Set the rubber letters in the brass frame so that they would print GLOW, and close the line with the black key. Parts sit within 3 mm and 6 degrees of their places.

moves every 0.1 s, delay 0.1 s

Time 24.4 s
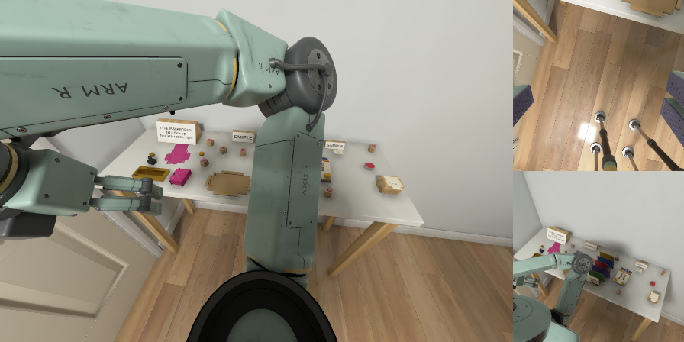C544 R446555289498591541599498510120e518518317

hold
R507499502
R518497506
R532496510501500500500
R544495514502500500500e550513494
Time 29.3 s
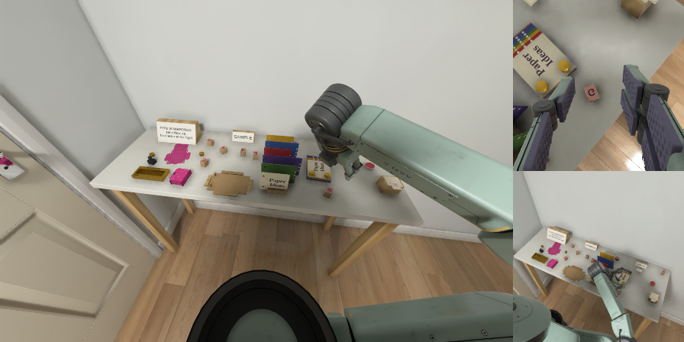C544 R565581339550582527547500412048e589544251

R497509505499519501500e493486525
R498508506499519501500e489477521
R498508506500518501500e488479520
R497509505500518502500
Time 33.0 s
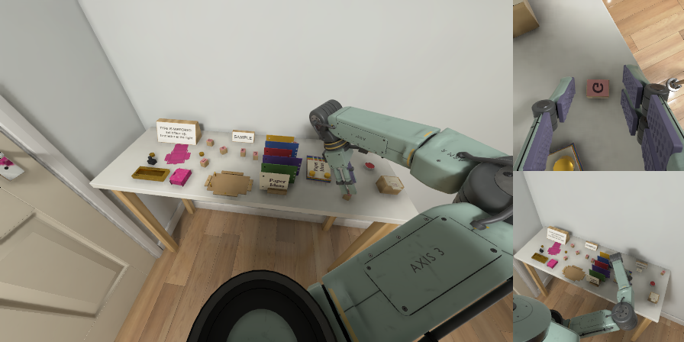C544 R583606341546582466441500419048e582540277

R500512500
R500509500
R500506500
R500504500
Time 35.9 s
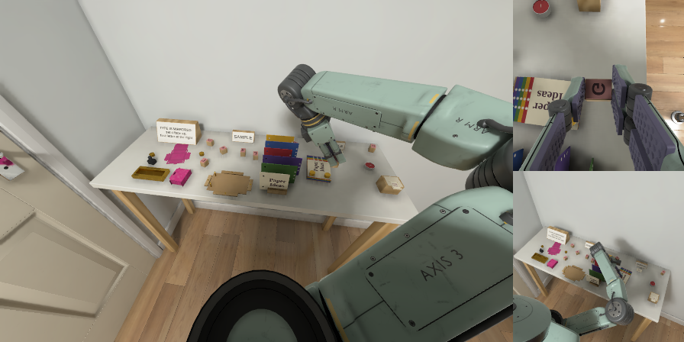C544 R560579351561580500496503400027e574525277

R470499514501480498500e504516514
R471500514501481498500e501511513
R470501514502481497500
R469501513502481497500
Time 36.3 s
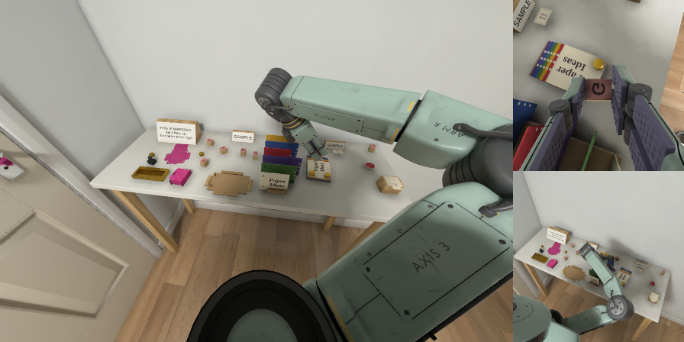C544 R548579357560577519525504403027e574529282

R470501513502481497500
R471501513502481497500e499505508
R469502512503480497500e503516512
R470502511503481498500e504518512
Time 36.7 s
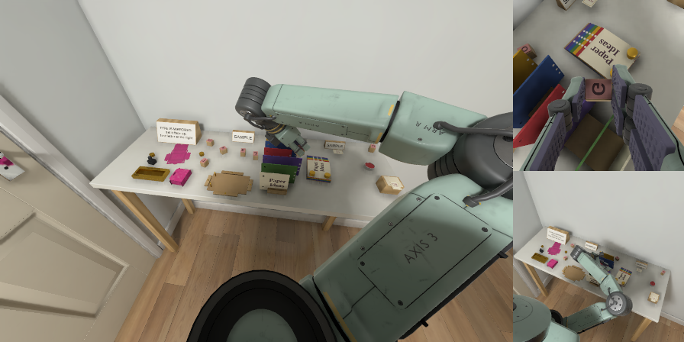C544 R535580363556573538552505414027e573532286

R470503511503480498500e501512509
R470502511504481498500e500506506
R469502510504481498500
R469503509504481498500e501509506
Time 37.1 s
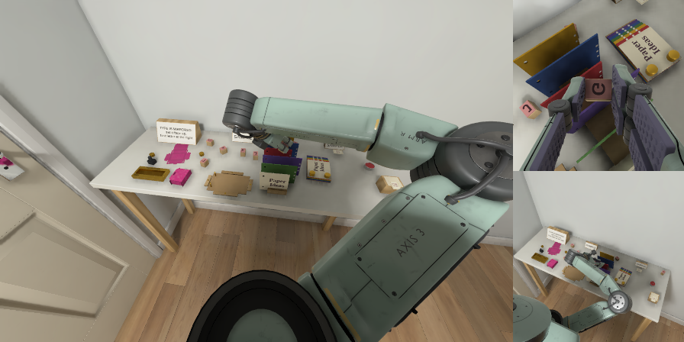C544 R522581368545569556574507433027e573535290

R469504508504480498500e505522509
R469503507505480498500e506525509
R470503507505481499500
R469503505505481499500
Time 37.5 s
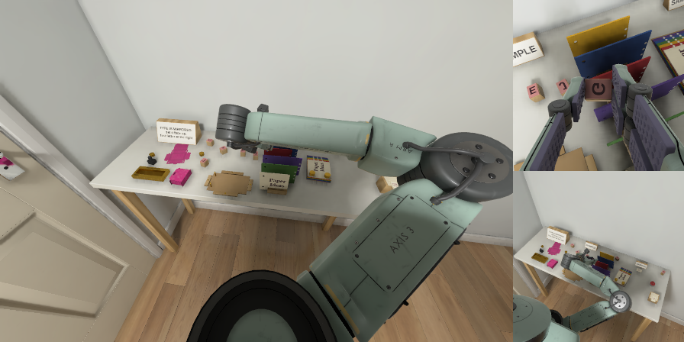C544 R509582371529564571590508456027e575543293

R468504504505480500500
R468504504504480500500
R469503503504481500500
R467503502504481501500
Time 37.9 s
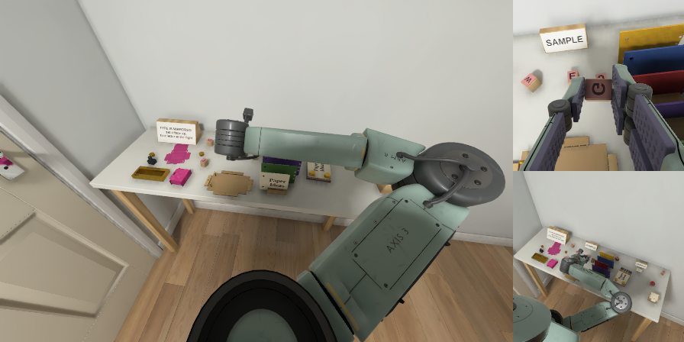C544 R495583373508559581598509484027e576548294

R468504501504481501500
R467504501503480501500
R467504500502479501500e504514500
R468504499502480502500e503512500
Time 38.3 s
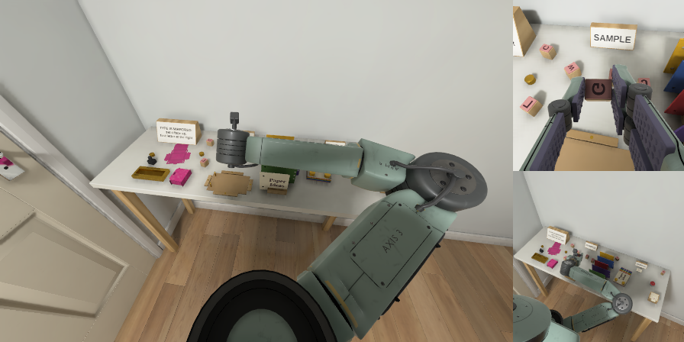C544 R481585374484554582599510513027e577554295

R468504498501480502500
R468504498500480502500
R467504498500480501500
R467504497499480501500
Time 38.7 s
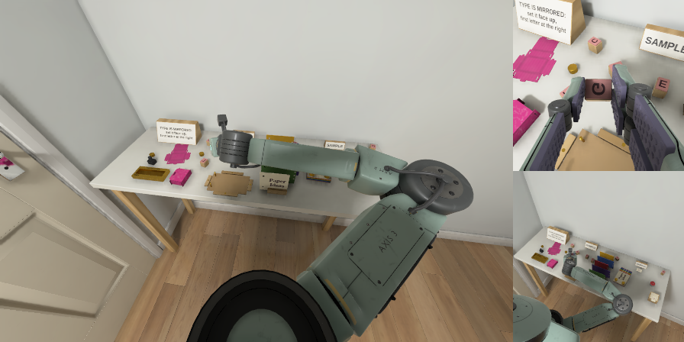C544 R467586373459553575590511541027e577559297

R467504496498481500500e492498510
R468504496497481499500e490492511
R468505496496480498500e487489513
R468505495495480498500
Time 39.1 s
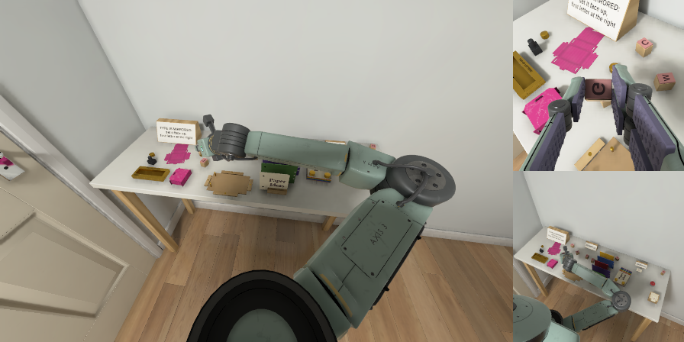C544 R453588372441555559575512564027e572556302

R469504495495481497500
R470504496495482496500
R470504496495482495500
R471504496495482494500
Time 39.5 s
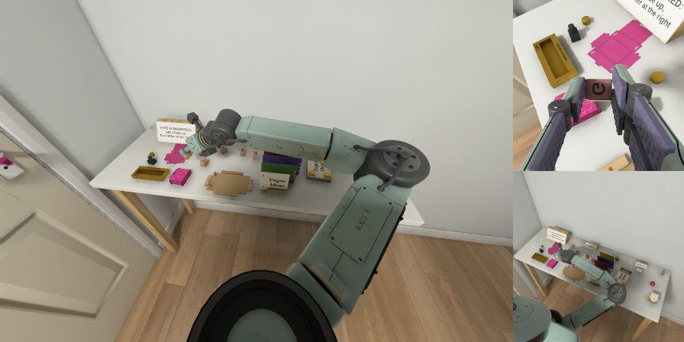C544 R440590370430562536556515582027e563556312

R471504497496483493500
R471505497496483492500
R471506498496483491500
R468506499496483490500
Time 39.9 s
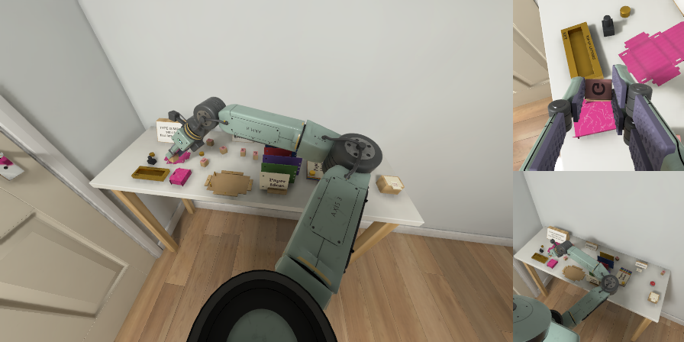C544 R427592369431571513535516592027e549559323

R464508501497485490500
R462512502498488492500
R470515503499492495500
R483518502500496497500
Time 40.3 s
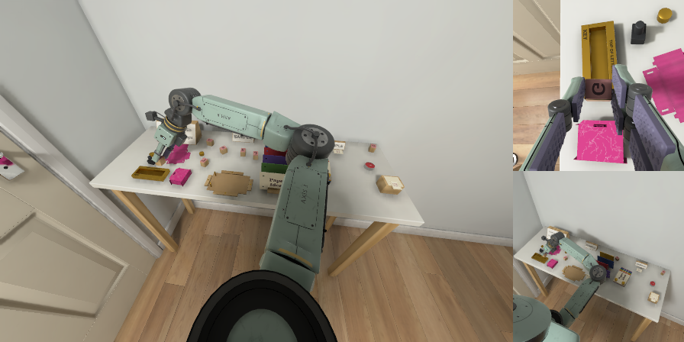C544 R412596369440580496517518597027e528560332

R494515501
hold
hold
hold
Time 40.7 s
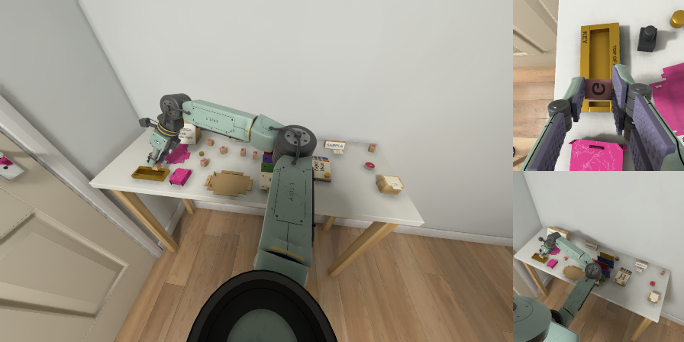C544 R409601370441581495515517597027e526561333

hold
R501506499
R502511497499499500500
R502513497
R502511499
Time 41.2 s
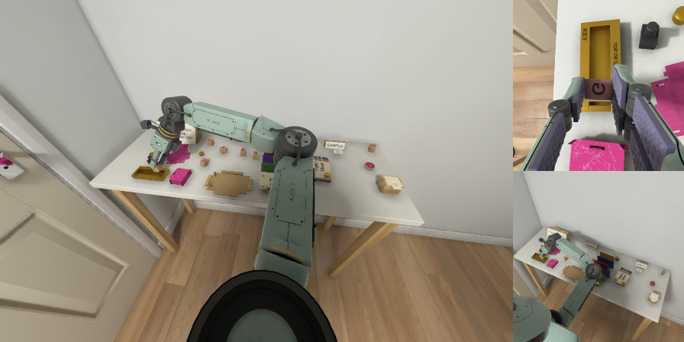C544 R410604369441581494514518597027e527563333

R501508500
R500505500
R500503500501500500500
R500502501503500500500
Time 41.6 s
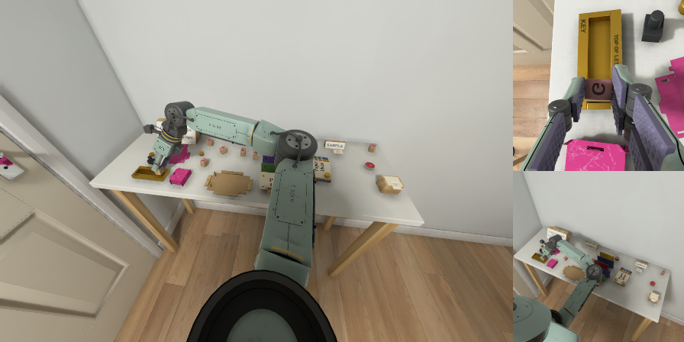C544 R410607369441581494514518597027e528565333

R500502500506500499500
R501503498509500499500
R501505497510500498500
R502506497510500499500
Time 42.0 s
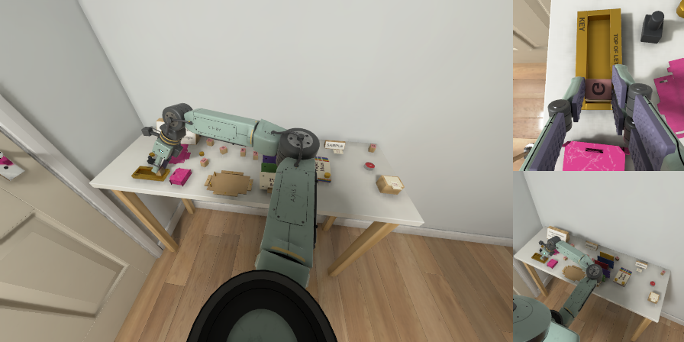C544 R410608368442582502514507599027e530561332

R501504498506500499500
R501503499
hold
hold
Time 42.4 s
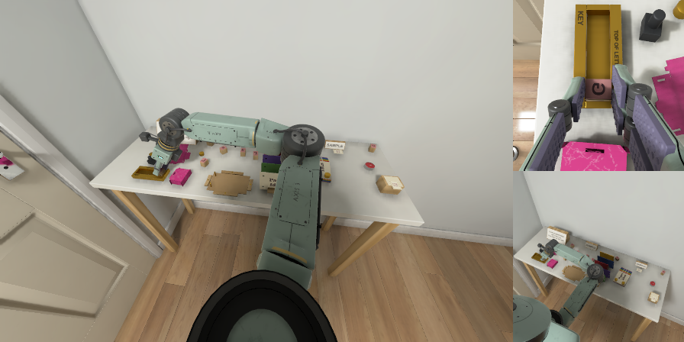C544 R411609367443582508514500599027e531560332

R501501499500500500510
hold
hold
hold
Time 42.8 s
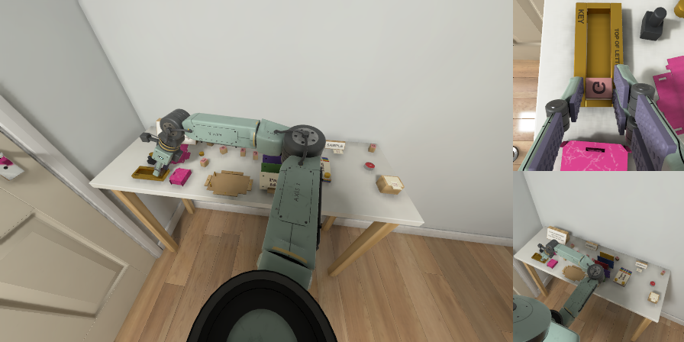C544 R411610367443582508515500599037e531560331

R499498500
R499489500
R501479500500501500511
R509468503500504502500
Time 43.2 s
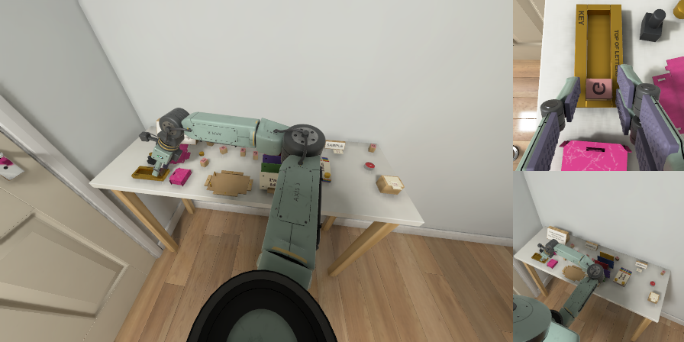C544 R411607367443582509515500599037e531558331

R519464506500506504500
R533472510501509505500
R544483513501510505500
R551490516502511506500
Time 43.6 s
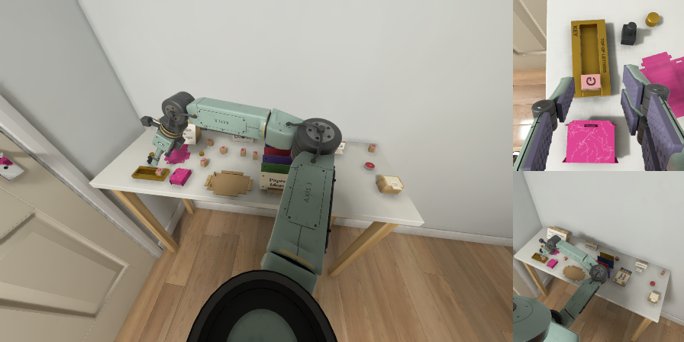C544 R421594370440579516525500597048e544554325

R552495516501511506500
R551500516502511505500
R548504515502510505500
R543510513502509504500
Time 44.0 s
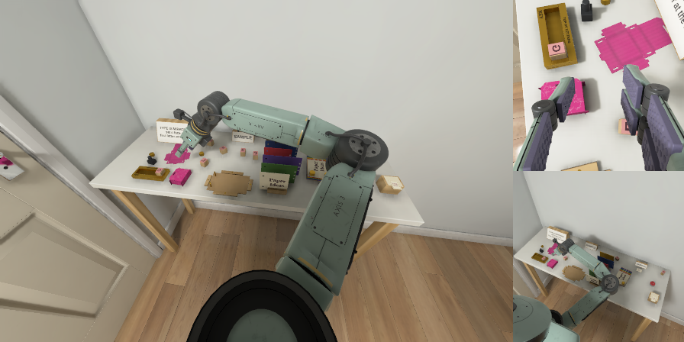C544 R443592377437573528540499592048e562557314

R533514511501507503500
R517517508501504502500
R503515505
R498511502
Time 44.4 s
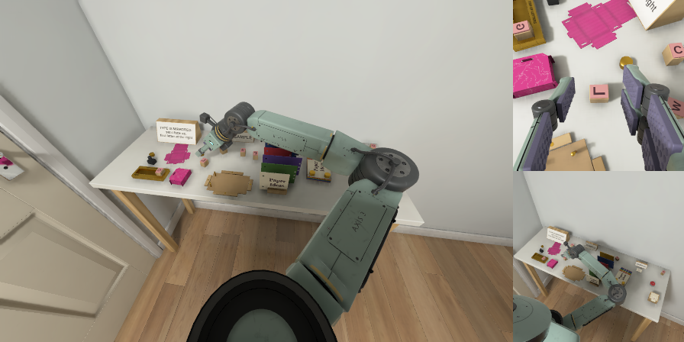C544 R454598381437569535548500588048e568562309

hold
hold
hold
R496508502500499500500
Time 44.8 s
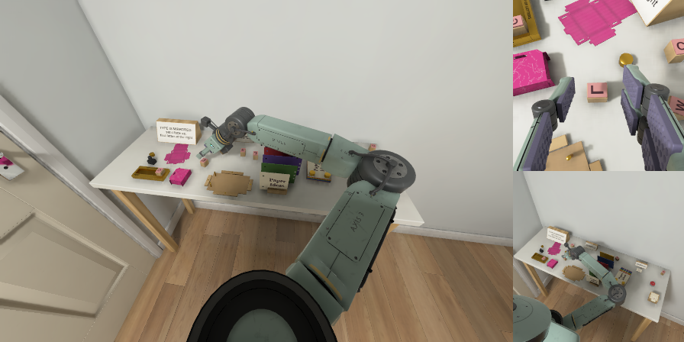C544 R454600381437569535548500588048e567562309

R492515503500498500500
R491519504500498500500
R494518503500498500500
R497515502
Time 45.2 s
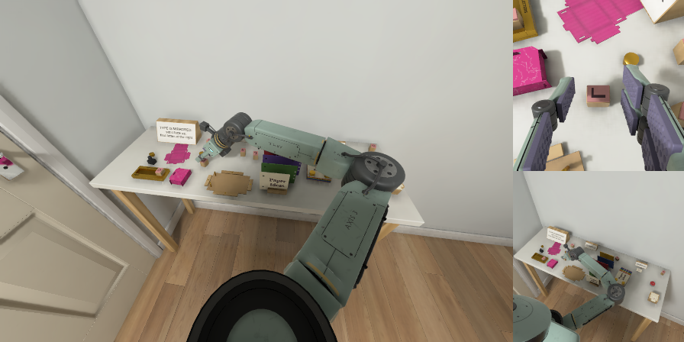C544 R450607382436569533545500589048e565566312

R499511501
R499506500
R500504499
hold
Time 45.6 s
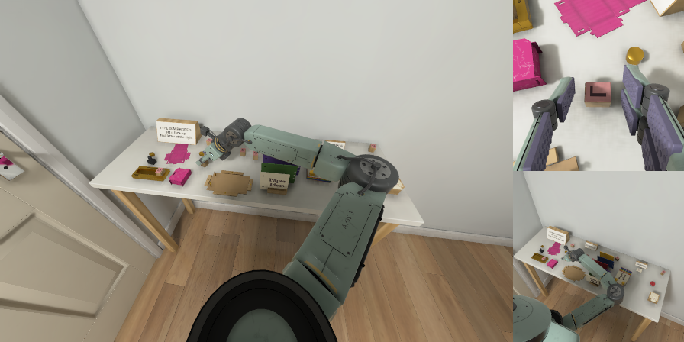C544 R450610383436569532545500589048e565568313

hold
hold
R500500500500500500460
R500500500500500500460
R500500500500500500460
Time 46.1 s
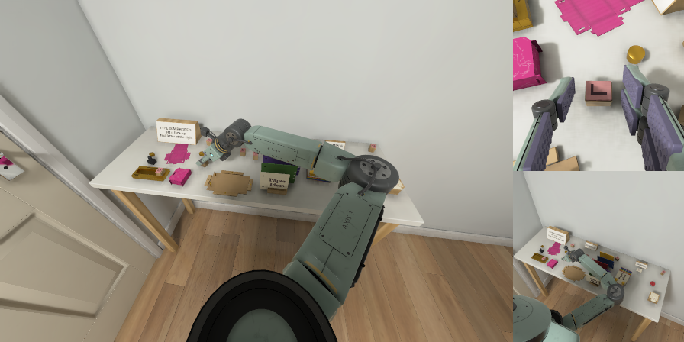C544 R450611382436569532545500589044e565568312

R500500500500500500460
hold
hold
hold
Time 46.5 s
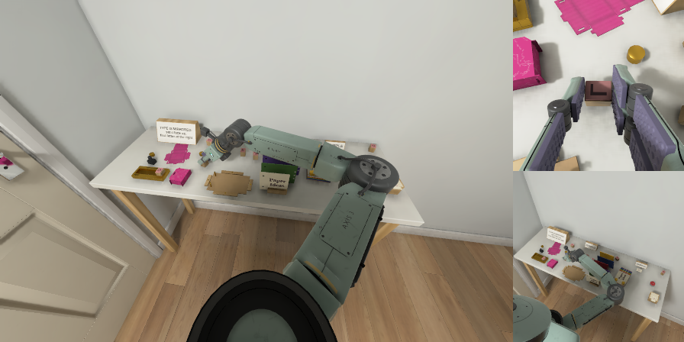C544 R450611382436569532545500589027e565568312

hold
R500494500
R500484500
R494474498499498500500
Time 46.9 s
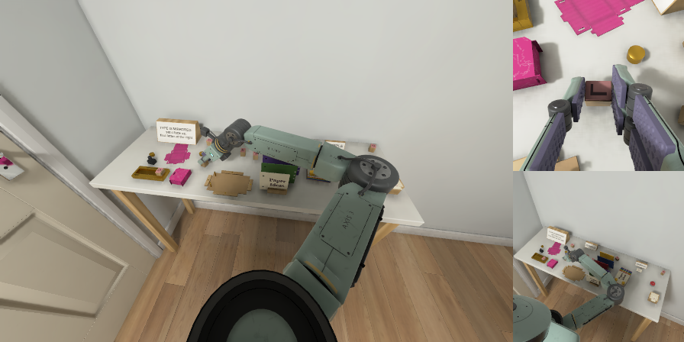C544 R450609382436569532545500589027e565567312

R482470495497495501500
R468472491496493502500
R458478488496491502500
R452486486495490502500
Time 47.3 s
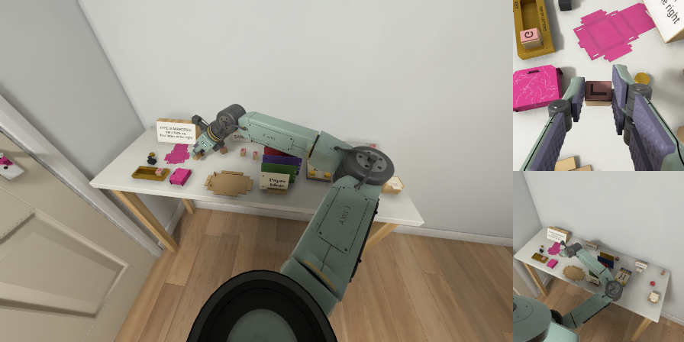C544 R441597380432570524538504592027e557563318

R449491485495490502500
R448495485495490502500
R450498485495490502500
R454503486495491501500
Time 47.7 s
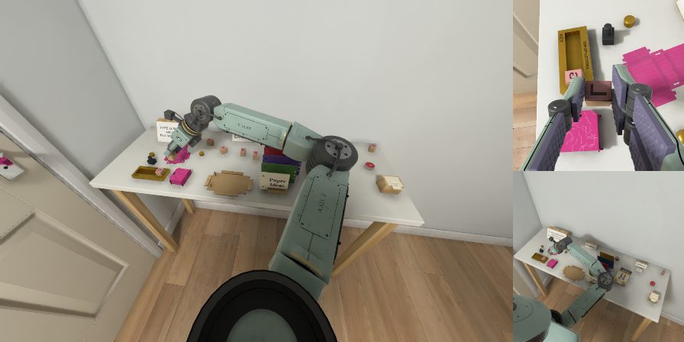C544 R419593374428569508523512597027e540565329

R462509489497493501500
R474514492498496501500
R488516496
R497513499
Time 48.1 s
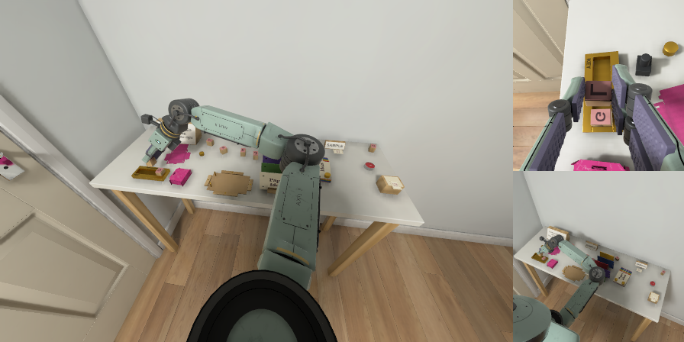C544 R405598369427569498514517597027e531568332

R501506500500499500500
hold
R500500500500500500500
hold
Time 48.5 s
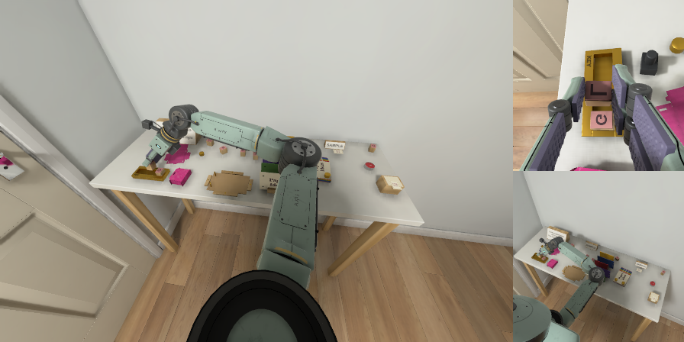C544 R405600369427569498513517598027e531570332

hold
R501506501
R501512501
R501514501
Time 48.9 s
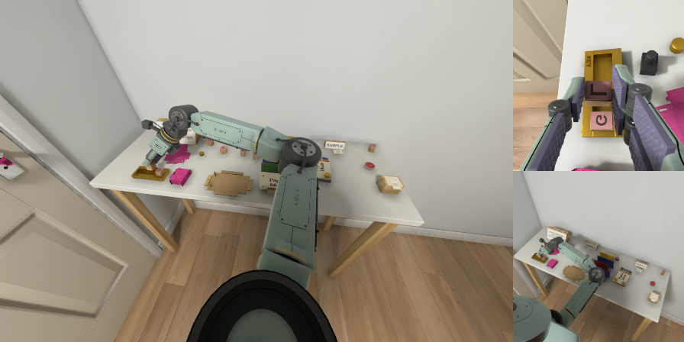C544 R405602370427569498514517598027e531571332

R500511500
R500506500
R500504500
R501503501501500500500
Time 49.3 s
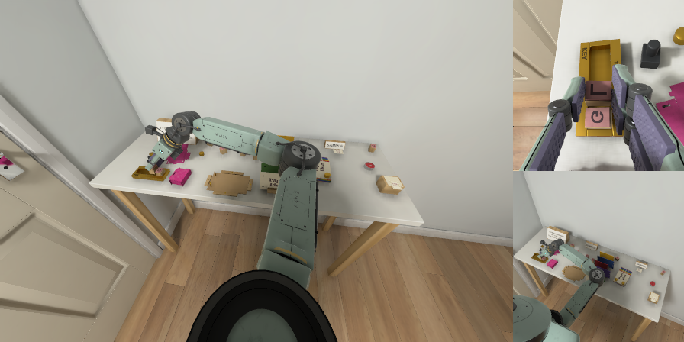C544 R405606370427568498514517598027e531573332

R501503501502500500500
R501503499506500499500
R501504498509500498500
R501505497510500499500
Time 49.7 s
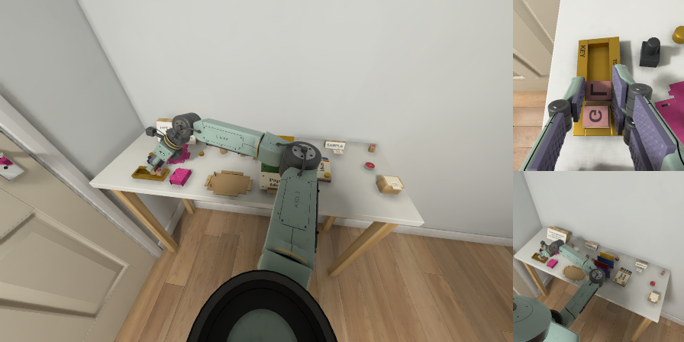C544 R405607369428569502514511598027e533571332

R501505497510500499500
R501505498
R501502499
R501501500500500500500
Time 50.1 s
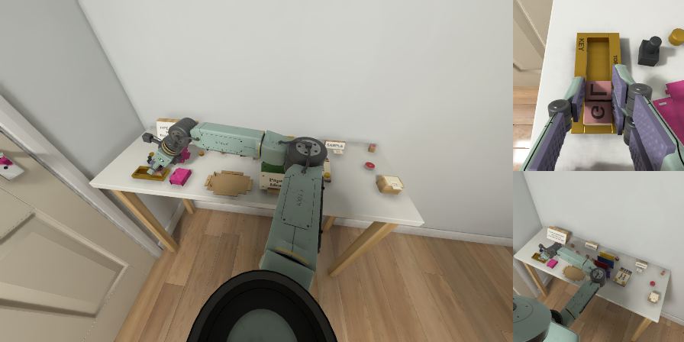C544 R405609368429569510514500599027e534569331

hold
hold
R500501500500500500510
hold
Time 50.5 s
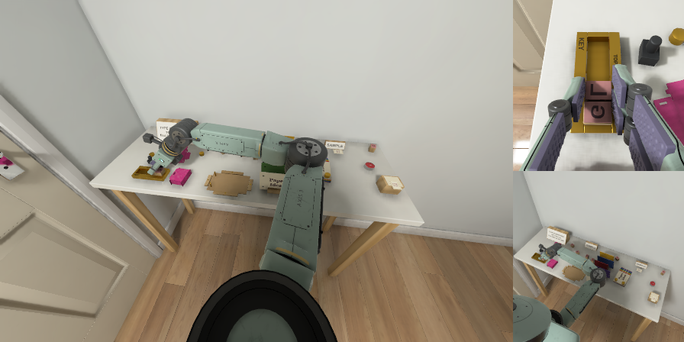C544 R406609368429569510514500599029e535569331

hold
R500500500
R500494500
R500483500
